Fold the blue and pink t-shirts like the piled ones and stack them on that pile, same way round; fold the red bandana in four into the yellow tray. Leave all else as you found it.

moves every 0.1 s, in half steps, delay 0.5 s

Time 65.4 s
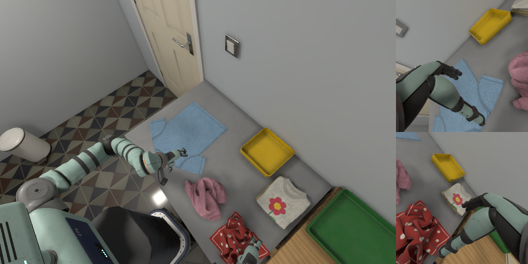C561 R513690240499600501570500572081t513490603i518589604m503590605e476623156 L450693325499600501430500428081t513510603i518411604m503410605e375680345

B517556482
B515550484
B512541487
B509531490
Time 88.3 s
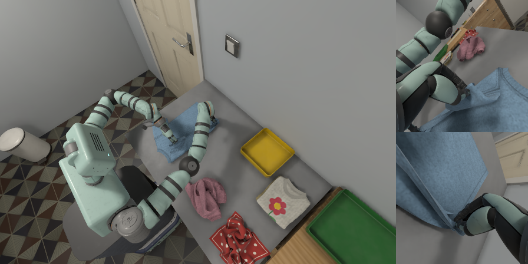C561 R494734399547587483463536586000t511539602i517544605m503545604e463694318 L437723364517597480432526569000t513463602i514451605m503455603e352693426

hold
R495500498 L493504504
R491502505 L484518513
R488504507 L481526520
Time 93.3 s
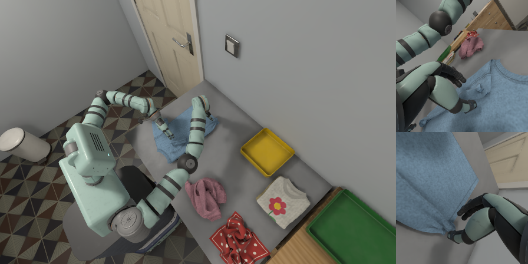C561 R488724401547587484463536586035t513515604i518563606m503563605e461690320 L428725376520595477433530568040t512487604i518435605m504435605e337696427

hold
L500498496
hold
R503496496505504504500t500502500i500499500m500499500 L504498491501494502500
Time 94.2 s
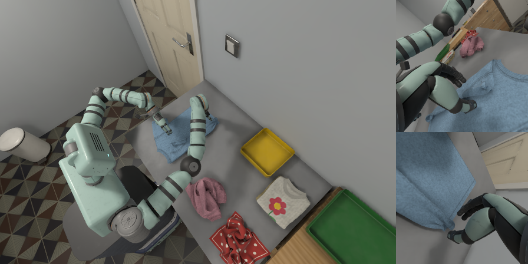C561 R486720398547587484463536586035t513515604i518563606m503563605e464690317 L427720379517597480432526568040t512487604i518435605m503435605e336690427

R513502495518520513500t500500501i500499500m500498500 L518504474501468506500t500499500i499500500m500500501
R513504495517518514500t500502500i500498500m500499500 L519504476504468507500t500495500i500503500m500502500
R511506496517518514500t500509498i500494499m500497500 L517504477504466507500t500501500i500501500
R510506497518518513500t500502500i500498500m500496500 L515506478502466508500t500497500i500502500
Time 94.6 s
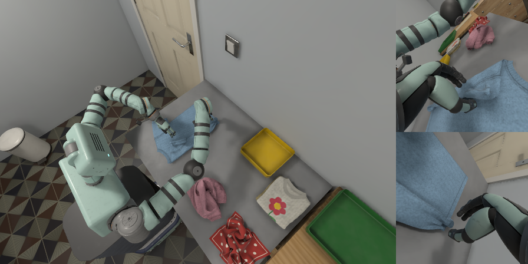C561 R490720398536593490473520594027t513520604i518559605m503561605e468693312 L432720374515598487416519550038t513486604i518435605m504435605e342686427

R510506497518518513500t500501500i500497500m500496500 L513508479502468508500t500501500m500501500
R509508495517518514500t500499500i500500501m500500501 L513508482502468508500m500501500
R509508495517518511500t501508498i500495499m500498499 L514508483502468508500t500499500
R507508496517518511500t500500501i500499500m500499500 L512510484502468508500t500494499i500503500m500502500
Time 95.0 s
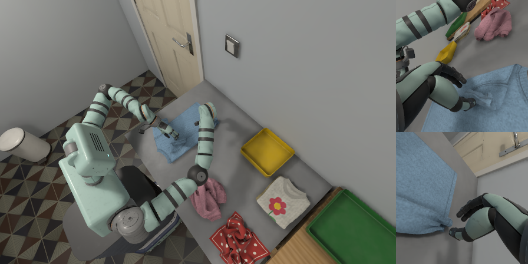C561 R492722398525597498486506599022t513523604i518557605m503559605e472697307 L436722369512599492405514528032t513482604i518438605m504437605e351684426

R505512497517518514500t500505499i500496499m500497499 L510510485503466505500t500499500i500500501m500501500
R505512497517518514500t499497501i500501501m500499501 L508510486503466505500t500496500i500503500m500502500
R504512500518518513500t499501501i500498501m500496501 L508512489502468508500t500501500i500501500m500501500
R504512500518518513500i500498501 L508514489502468508500t500502500i500501500
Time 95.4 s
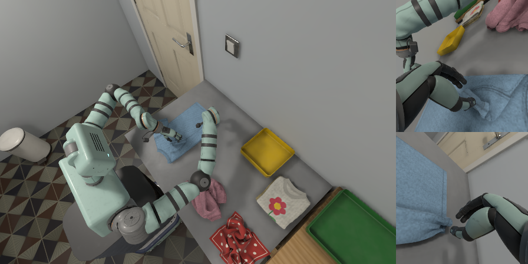C561 R494724398517598507498493600017t513525604i518554605m503556605e473701304 L438724366508600495401508507032t513482604i518439605m504438605e359683425

R503520498514514508500t500504499i500497499m500498499 L506518490501476506500
R502528499506508503500t501512496i500492497m500496498 L505526493501488502500
R500530500t501500500i500499500m500499500 L503532494
R498530501t500497501i500502501 L502530495500500500500
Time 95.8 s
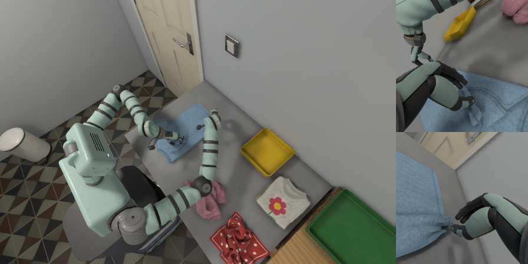C561 R496727398510598518513481597012t513528604i518552605m503554605e475707299 L441727364504600499402503482027t513479604i518441605m504440605e370681421

R497522502 L500520500
R495508503 L497508506
R492500507 L492500514
R485498510 L488498523
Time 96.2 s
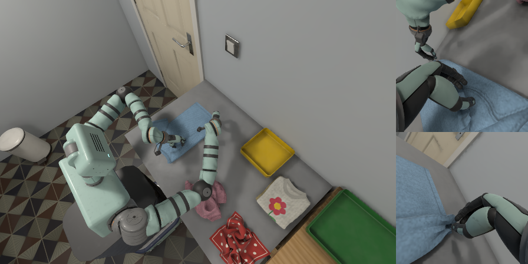C561 R497733399506597525523474594000t513535603i518546604m503549604e474714296 L442734362500600500405500468029t513481604i518441606m504440605e378683416

R483498514 L487498530
R479496516 L486498537
R479496516 L486496537
R481496515 L485496536
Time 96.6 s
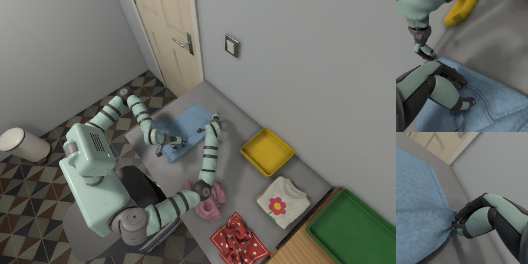C561 R496737400506597525523474594008t513529604i518550605m503550605e473715296 L442737363500600500405500468029t513481604i518441606m504440605e378685417

R483496514 L485498531
R483498514 L488498527
R483498514 L488498527
R483498514 L488498527
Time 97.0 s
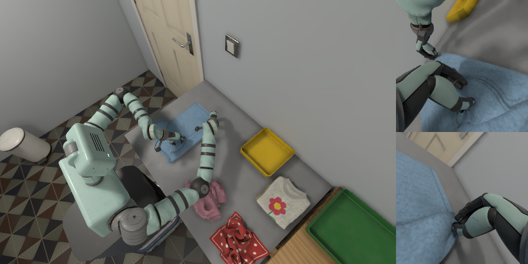C561 R492737404507597525523474594008t513529604i518550605m503550605e471715300 L439737371500600500405500468029t513481604i518441606m504440605e369685421

R484498513 L488496527
R483498511 L488496527
R485498510 L490498528
R487496510 L492498527e478494505
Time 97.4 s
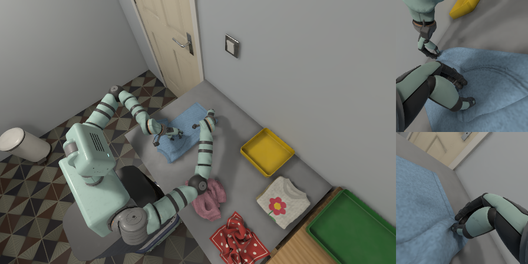C561 R489737407506597525523474594008t513529604i518550605m503550605e469714303 L437737377500600500405500469029t513481604i518441606m504440605e364685423

R487492505 L492494527
R487484501 L494486526
R484472495 L497472527
R481460490 L498460526
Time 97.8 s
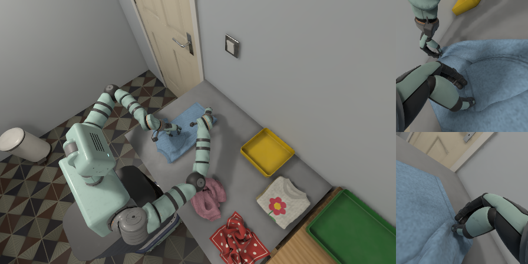C561 R486738411507597525523474594008t513529604i518550605m503550605e467713306 L434737385500600500405500469029t513481604i518441606m504440605e355685426

R479450487 L499452528
R480442484 L500446530
R485452485 L501456522
R491476491 L500476509
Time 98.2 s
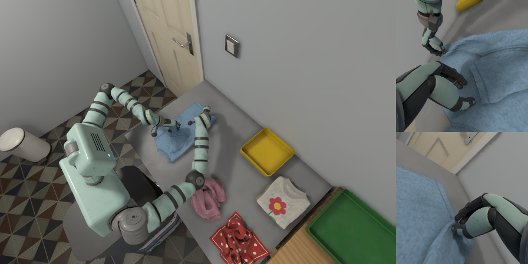C561 R483736412507597525523474594008t513529604i518550605m503550605e466713307 L434736391500600500405500469029t513481604i518441606m504440605e351683427

hold
hold
hold
hold
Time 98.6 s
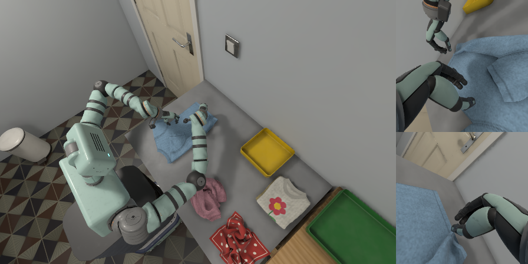C561 R479725410507597525523474594008t513529604i518550605m503550605e468711306 L434725398500600500405500469029t513481604i518441606m504440605e346676427

hold
R501496497
R502496499
hold
hold
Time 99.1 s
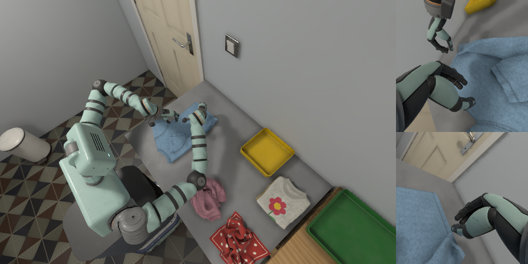C561 R478724410507597525523474594008t513529604i518550605m503550605e468710306 L434724398500600500405500469029t513481604i518441606m504440605e346676427

hold
R498496497e507482496
Re522458490
R498496497e530442488
Re526438490
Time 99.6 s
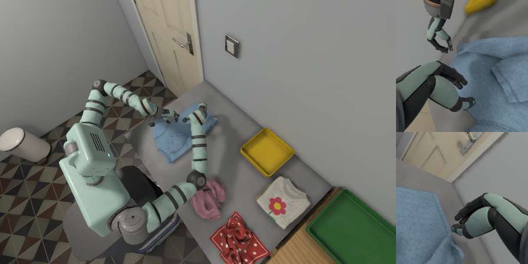C561 R479724410507597525523474594008t513529604i518550605m503550605e468710307 L434724398500600500405500468029t513481604i518441606m504440605e346676427

Re521434493 L501496497
Re514434497
Re507434501
Re499434503
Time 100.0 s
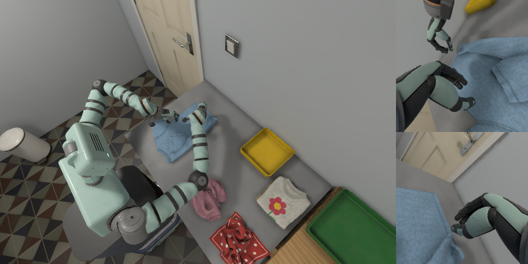C561 R478724410507597525523474594008t513529604i518550605m503550605e471706305 L434724398500600500405500468029t513481604i518441606m504440605e346675427

Re495438507
R500496496e494460506
hold
hold
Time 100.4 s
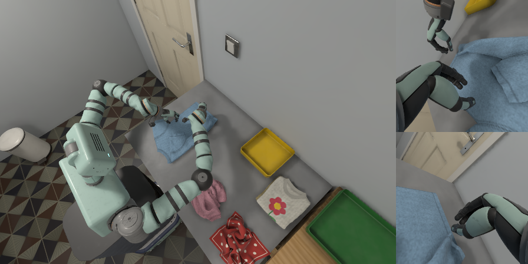C561 R479724410507597525523474594008t513529604i518550605m503550605e476688303 L434724398500600500405500468029t513481604i518441606m504440605e346676427

hold
hold
R496492489498498501500 L507492508502502499500
R492488482497498502500t500499500 L514490517503506501500
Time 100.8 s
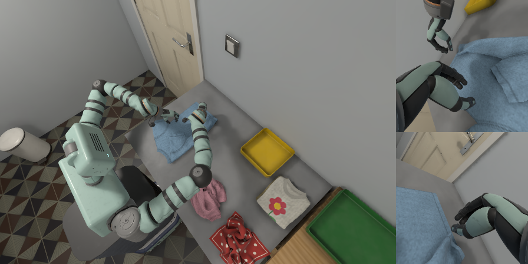C561 R479724410507597525523474594008t513529604i518550605m503550605e476679303 L434724398500600500405500468029t513481604i518441606m504440605e346676427

R492484477496498500500 L518490520503508501500
R492484477496498500500i500501500 L519488522503508501500
R489486476494498501500 L518488524504508500500
R486484476492498502500m500501500 L521488525504508500500
R486484476494498501500 L522490527504508500500
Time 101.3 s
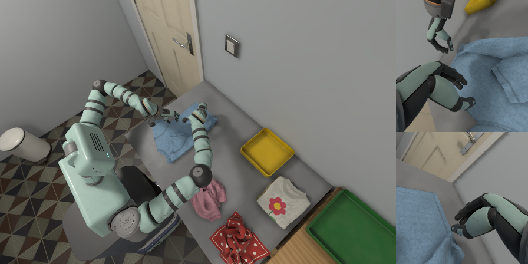C561 R478724409506597524523475594008t513529604i518550605m503550605e476678303 L434724399501600500405501469029t513481604i518441606m504440605e346676427

R486484476494498501500t500499500 L522490527504510500500
R484486475492496502500 L523490529504510500500
R483484473492496502500i500501500m500501500 L523490529505510502500
R481484474492498502500 L523492529505510502500
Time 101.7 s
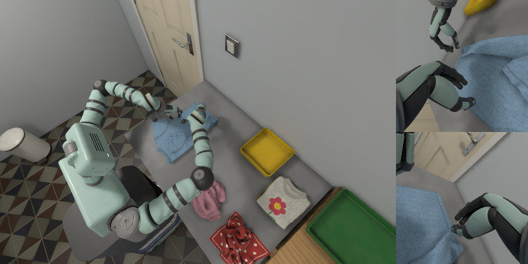C561 R477721405505598521521479595009t513528604i518550605m503550605e478675299 L439722404500600502403500475029t513481604i518441606m504440605e347676426

R481488474492498502500t500499500i500501500 L524492528506512499500
R481488474490496503500 L524494528506512499500
R478488473489496501500t500499500i500501500m500501500 L523496526505512502500
R477490474489496501500 L523496524507512501500
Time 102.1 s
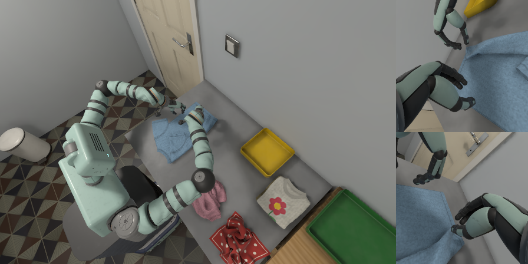C561 R474719400504599516520484597011t513528604i518551605m503551605e479672297 L444721411500600505402501482029t513481604i518441606m504440605e350677426

R478492473490496503500t500499500i500501500m500501500 L522496522506514499500
R477494474492496502500i500501500 L520500523506514499500
R475494475492496502500t500498500i500502500m500501500e498486497 L522504522506514499500
R468496479494492501500m500501500 L522508522506514499500
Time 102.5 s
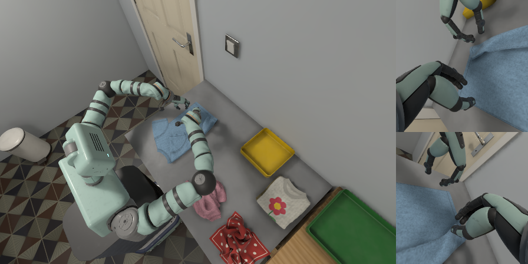C561 R470716394502600510518490598012t512527604i518552605m503552605e479668294 L450720418500600509400500491029t513481604i518441606m504440605e354678426

R459500484498488501500t500498500i500502500m500502500 L522512522506514499500
R447502491500486500500 L522514522503514498500
R437506498500488500500t500498500i500502500m500502500 L521518521503514498500
R429508508500488500500i500501500 L518520520506514499500
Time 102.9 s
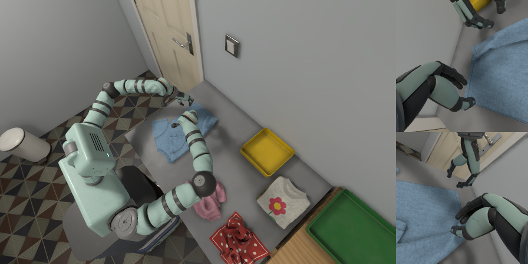C561 R464715388500600502515498599014t512526604i518553605m503553605e479664292 L455720424501599514400500503029t513481604i518441606m504440605e359681425

R423510513500486500500i500502500m500502500 L517520518508516498500
R417512516500486500500t501499500i500501500 L515520515506516499500
R415512520500486500500t501498500i500502500m500502500 L511520512506514499500
R415514524501486502500i500501500 L508516507506514499500
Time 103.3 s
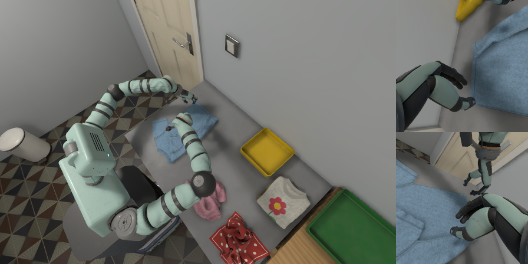C561 R454716386500600500506500600018t512524604i518555605m503555605e478663294 L461724430503599516401501514029t513481604i518441606m504440605e364685423

R419514527501488502500t500498500i500502500m500502500 L504514503506514499500
R423514527500488500500i500501500 L500512500503510498500
R429514525500488500500t500498500i500502500 L499508498
R440516524503488501500i500501500m500501500 L499506498
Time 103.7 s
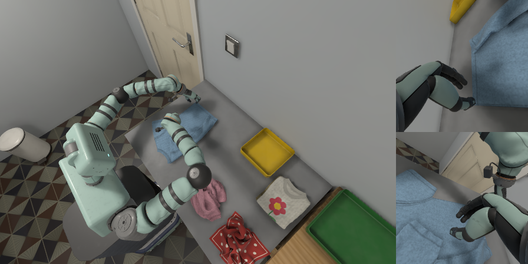C561 R439718389500600500497500600021t512523604i518557605m503556605e475664300 L464729434505598520403500524029t513481604i518441606m504440605e367688422

R448516522503488501500 L500508496
R459516521500490500500 L500508496
R465516519 L500506496
R469518517503498501500e473514522 L498506497
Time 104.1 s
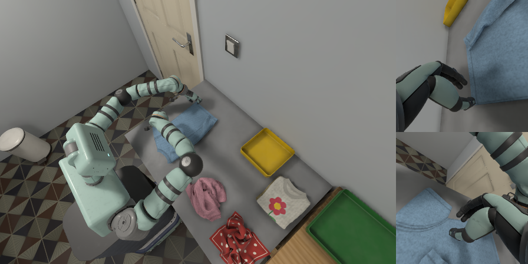C561 R422722395500600500487500599025t513521604i518558605m503558606e467666312 L466733435508597523406500533029t513481604i518441606m504440605e369692421

R472520516 L498504497
R476520514 L498502497
R479520512500500500500 L500504496
R487518510 L501504497
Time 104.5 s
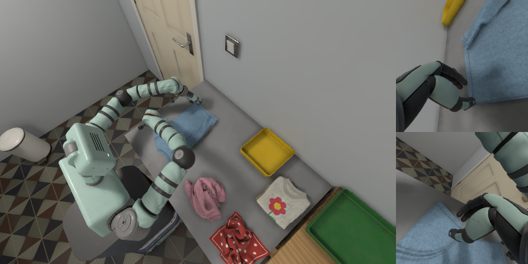C561 R410726401500600499479501598027t513519604i518559605m503559606e459671320 L466735435509597523406501534029t513481604i518441606m504440605e369693421

R491516505 L499502498
R494514501 L498502497
R496512497
R500510496 L498500497
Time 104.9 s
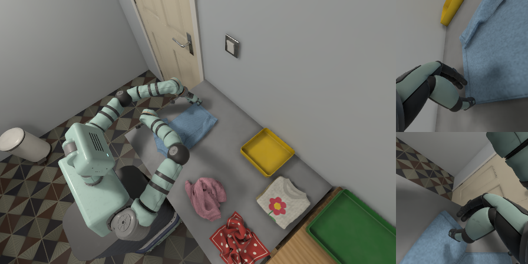C561 R403732406500600500478500598027t513519604i518559605m503559606e452674325 L466737435509597523406501534029t513481604i518441606m504440605e369694420

R500508496 L498500497
R501508497 L501500497
R501506497 L501500497
R498506497
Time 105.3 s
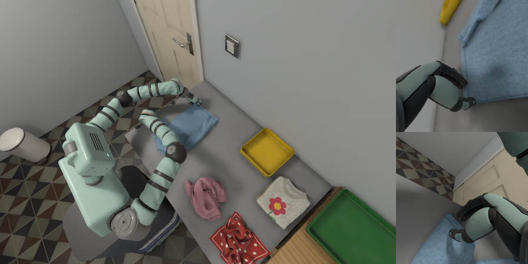C561 R402736407500600500478500598027t513519604i518559605m503559606e451676327 L466738435509597523406501534029t513481604i518441606m504440605e369695420

R498504497 L498498497
hold
hold
R500500496 L501498497t500498500i500501500m500502500
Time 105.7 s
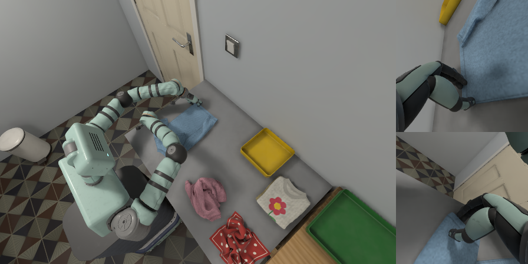C561 R402739407500600500478500598027t513519604i518559605m503559606e451679327 L466739435509597523406501534029t513481604i518441606m504440605e369695420

R502500495t500505499i500497499m500498499 L503498496t500496500i500504499m500501500
R501500493t501513497i500492498m500496498 L503498496t501487497i500510498m500504499
R501500493t502520494i499487497m500493498 L503498496t502478493i500515495m500507497
R501498493t503524491i499485495m500492498 L503498496t502476491i500516494m500509497
R501496493t502518493i499488496m500493499 L503496496t502482493i499512496m500508498
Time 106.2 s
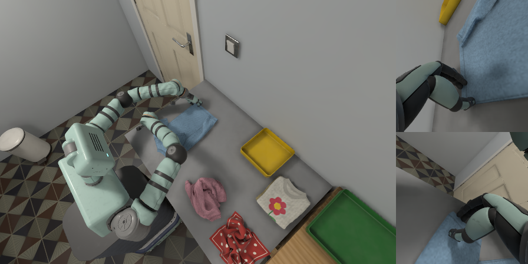C561 R401740407500600500478500598027t513519604i518559605m503559605e451679327 L466739435509597523406501534029t513481604i517441605m504440605e369695420

R501496493t501513495i500490497m500494499 L502494495t501490496m500506499
R501496493m500495499 L503496494t501494498i499507498m500503500
R501496493t501513494i500488496m500495499 Lt499513506i501494503m500496503
R501498493t501513494i499487495 L503496496t500509505i501495502
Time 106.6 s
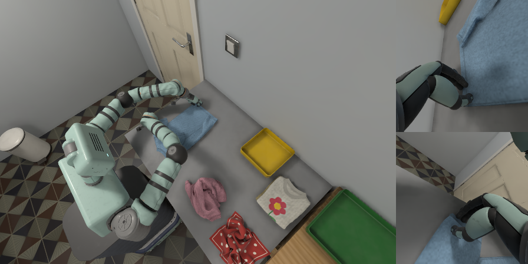C561 R402740406500600500478500598006t514533601i517550603m503554603e452679326 L467740435509597522406501534004t514466600i517453602m504446603e370695420

R501498493m501496499 L503496496t501500501i501501500m500499501
R501498493t501515494i499486495m501496499 L503496496t500501501i501501501m500503501
R501498493t502516492i500485494m501495498 L504496495t500501501
R501498493t502517492i500484494 Lt500500502i500501502m500503501
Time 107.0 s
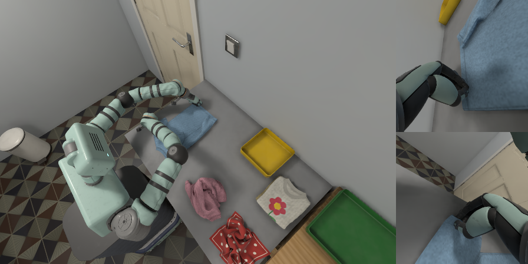C561 R402740406500600500478500598000t514537601i518549604m503549603e452679326 L467740435509597523406501534000t513460599i517454603m504452602e371695419

R501498493t502518491m500494498 L502498495t500498501i500503501m500505500
L502498495t500496500i500504500m500505500
Ri499483493m500494498 L503498496t500495500i500505499m500505500
Rt502519491 Lt500495500i500505499m500505500
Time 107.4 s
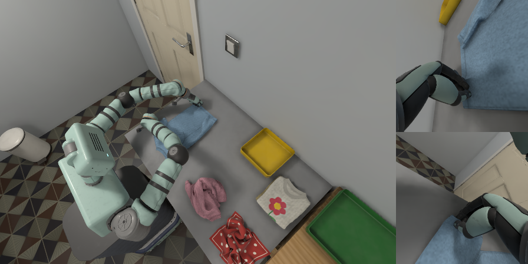C561 R402740405500600500478500598000t514537601i517549604m504547603e453678325 L468740435509597523406501534002t513467603i518453604m504451605e372695419

Lt500494500m500505500
Rt502520490i499482492m500494498 Lt500493498i500502499m500502499
Lt501491497i499504499m500502499
Rt502520490 L498488497t501494498i499501500m500499499
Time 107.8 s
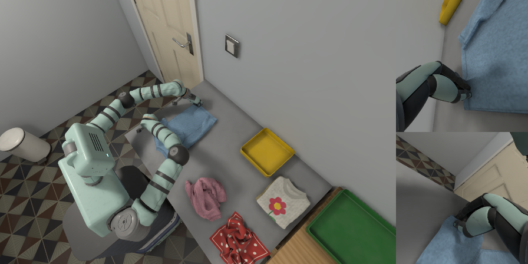C561 R402740404500600500478500598000t514537602i517549605m504546603e453678325 L469739434509597523406501533000t513466605i518456605m504455605e372695419

L498480497t501496498m500500499
Ri500481492m501494497 L499482498498498501500t501504499i500495500m500494500
L499488498496496500500t501501500i500499500m500498500
Rt502521489 L497492499491494500500t501506499i500498498m500493500
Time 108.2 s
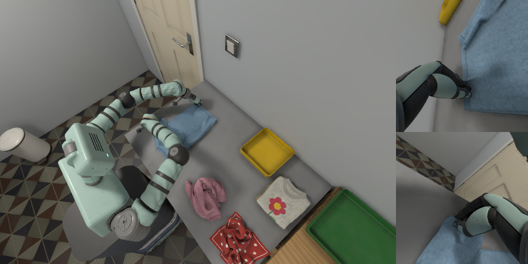C561 R402740404500600500478500598000t514537602i517549605m504545604e453678325 L469739434509597523406501534000t512465606i518459605m503459606e373695418

L493496499489492501500t501501500i500497500m500499500
Ri501481491 L491496500489492501500t501505500i500491501m500494500
L489496501488492500500t500501500i500494501m500499500
L488496502488490500500t500507500i500492500m500493500
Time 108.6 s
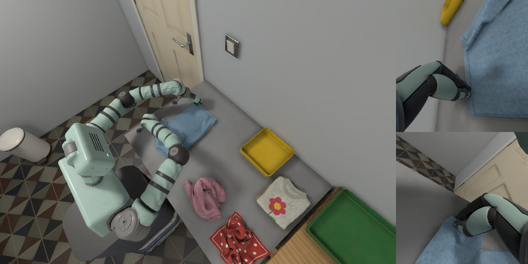C561 R402740404500600500478500598000t514537602i516548605m503544604e453678325 L469737434508597522406500533000t512465605i518457606m503457605e373694419

R500500496 L488496502489490501500t500501500i500499499m500499500
L489496501489492501500t500506500i500494500m500494500e503496501
L492498502487492501500t500502500i500498500m500499500
L494498501487492501500t500507500i500493500m500493500
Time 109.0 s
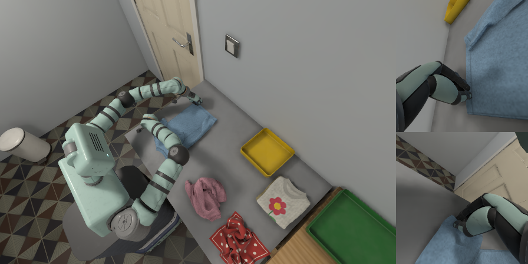C561 R402740404500600500478500598000t514536602i516548605m504544604e453678325 L468737434507599515404502528003t513469605i518454605m503452605e372694419

L495498498489492501500t500509500i500491500m500492500
L496500497i500492500m500492500
L496504497
L499510498
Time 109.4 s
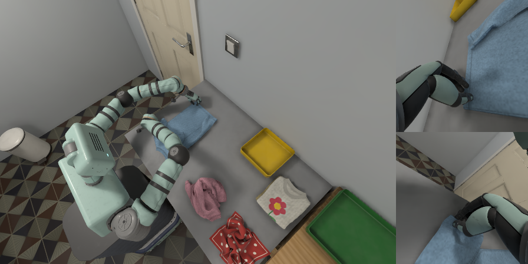C561 R402740404500600500478500598000t515536603i519548605m504543604e454678325 L465737435505600506402504520015t513474605i518447605m503447605e370693420

L499512498
L500506496500498500500
hold
L498500497500500500500
